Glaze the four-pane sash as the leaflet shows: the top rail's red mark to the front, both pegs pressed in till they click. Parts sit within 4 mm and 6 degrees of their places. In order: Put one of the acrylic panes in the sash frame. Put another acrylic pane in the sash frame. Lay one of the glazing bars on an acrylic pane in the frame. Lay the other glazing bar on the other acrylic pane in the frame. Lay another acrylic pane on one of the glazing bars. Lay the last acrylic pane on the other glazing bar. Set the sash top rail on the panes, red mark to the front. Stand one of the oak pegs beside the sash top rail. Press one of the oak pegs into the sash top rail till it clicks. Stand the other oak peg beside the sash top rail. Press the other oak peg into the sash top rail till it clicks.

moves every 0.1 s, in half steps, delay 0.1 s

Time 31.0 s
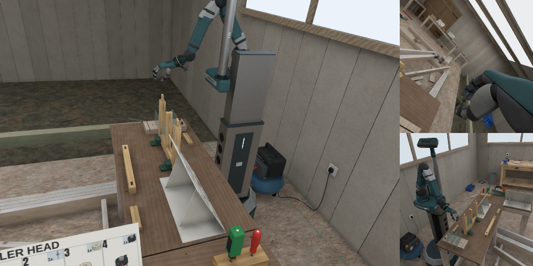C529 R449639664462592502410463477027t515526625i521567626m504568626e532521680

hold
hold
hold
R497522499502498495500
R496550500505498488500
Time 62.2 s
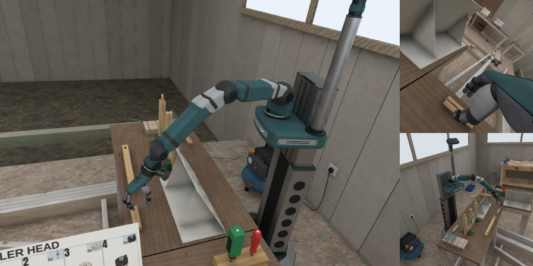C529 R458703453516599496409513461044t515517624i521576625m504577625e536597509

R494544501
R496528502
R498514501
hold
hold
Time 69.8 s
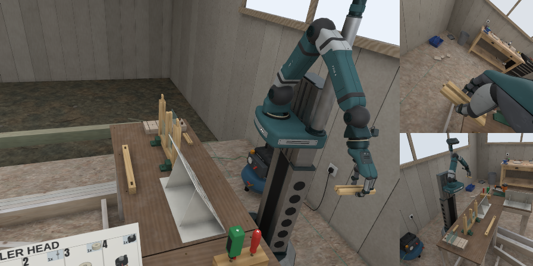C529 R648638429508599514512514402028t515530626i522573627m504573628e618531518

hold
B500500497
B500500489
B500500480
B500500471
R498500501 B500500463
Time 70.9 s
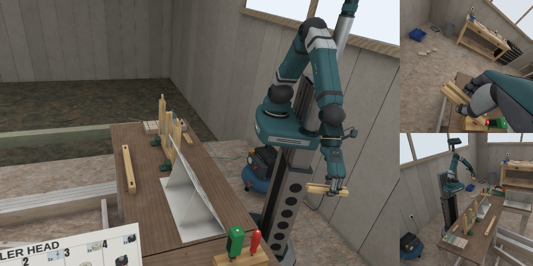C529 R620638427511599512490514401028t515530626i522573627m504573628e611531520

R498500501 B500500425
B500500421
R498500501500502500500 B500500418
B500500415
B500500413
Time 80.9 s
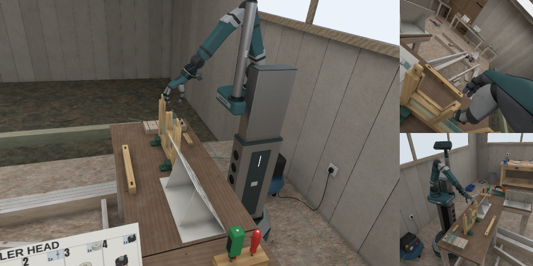C529 R479641589495600496406494468044t515517625i521577626m504577625e564527625

R492498626509512534500
R491500624510512531500
R492500618514514529500
R493500595513512523500
R495500569510508518500
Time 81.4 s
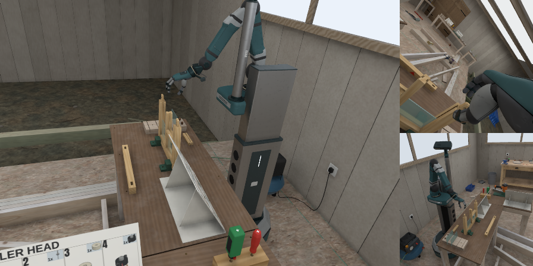C529 R477640619469595505407471476044t515517625i521577626m504577625e568525633

R497500540
R499500519502502504500
hold
hold
hold
hold
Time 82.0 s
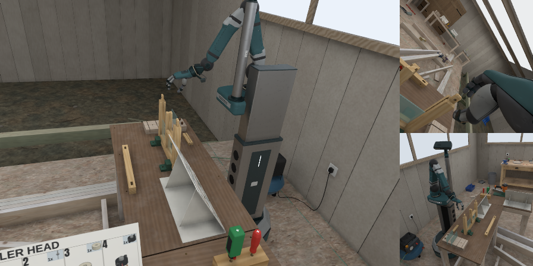C529 R476640626464593510409466478044t515517625i521577626m504577625e567525634

R498500501500500500500
hold
hold
R501500502
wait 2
R487492509507498484500
R480492518514496467500
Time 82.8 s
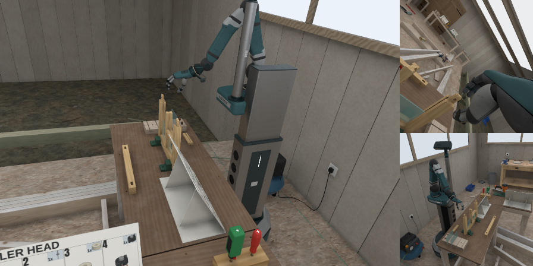C529 R476640626464593510408467477044t515517625i521577626m504577625e567525634

R497532524514494463500
R524584523513494465500
R540616519511494474500
R547622515507496480500
R551624513505498484500
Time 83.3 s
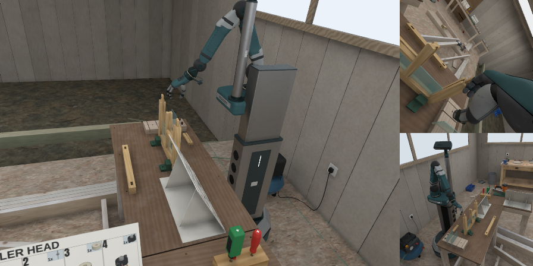C529 R480657632491598520404497471044t515517625i521577626m504577625e558528635

R551624510504498486500
R552626508505496488500
R552622508503496489500
R548614508501498490500
R542604506502500492500
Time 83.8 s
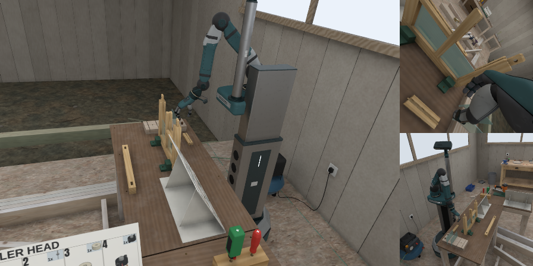C529 R494689634502597523406509468044t515517625i521577626m504577625e533544635

R532596505502498495500
R524590503502498495500
R514574501
R507558501
R504538500
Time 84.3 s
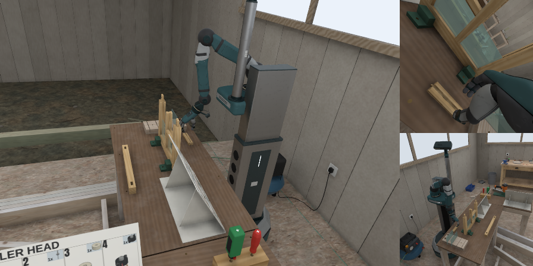C529 R500711635506597524406514468044t515517625i521577626m504577625e516566635

R502524499
hold
R500502500
R500500500
hold
R500502500
R500514500
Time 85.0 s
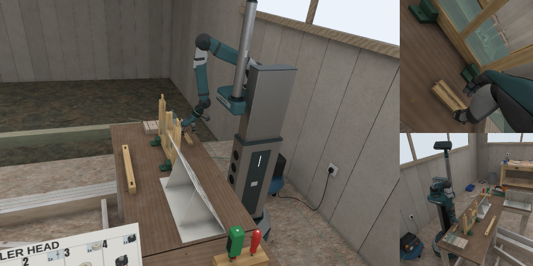C529 R501716635506597524406514468044t515517625i521577626m504577625e513573635

R501528497
R501536497
R502534499
R500526500
R500518500
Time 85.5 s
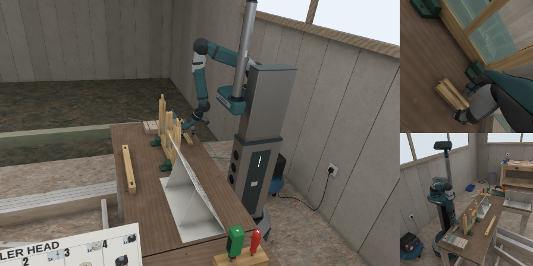C529 R501722635506597524406514467044t515517625i521577626m504577625e510579635

R500508500
hold
hold
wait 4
Rt500509500i501497501m499497501
hold
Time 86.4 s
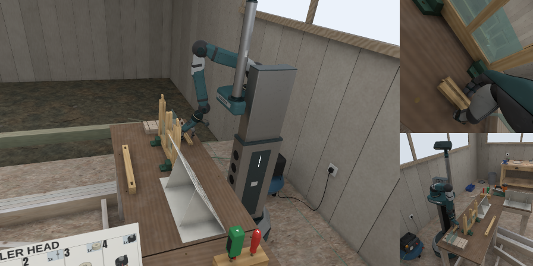C529 R501725635506597524406514467044t515517625i521577626m504577625e510582635

Rt500509500i501497501m500497501
Rt501508500i501497501m500497501
Rt501508499i500496500m500497501
Rt502509499i500495500m500496501
Rt501511498i499493499m500496500
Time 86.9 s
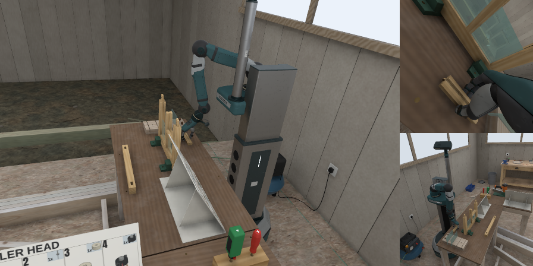C529 R501725635506597524406514467030t516528625i522573627m504573627e510582635

R502500499t501511498m500495500
Rm500495499
R500500500t500511498i500494499
hold
hold
R500476500
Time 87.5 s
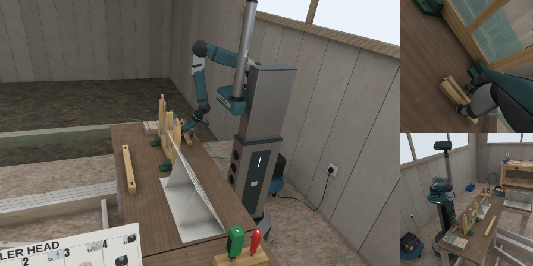C529 R501725635506597524406514467028t516529626i522572627m503572628e510582635

R500448500
R497422499
R493410499
R487404501500500500500
R479404500
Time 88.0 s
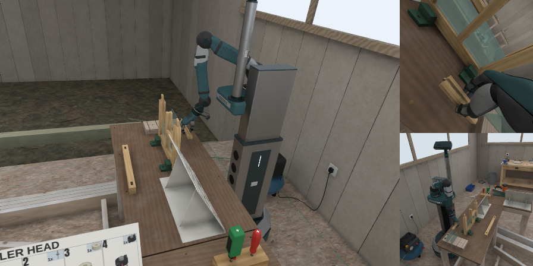C529 R500713635506597524406514467028t516529626i522572627m503572628e516567635

R472400499
R466398500
R459392500
R454388500
R449386498
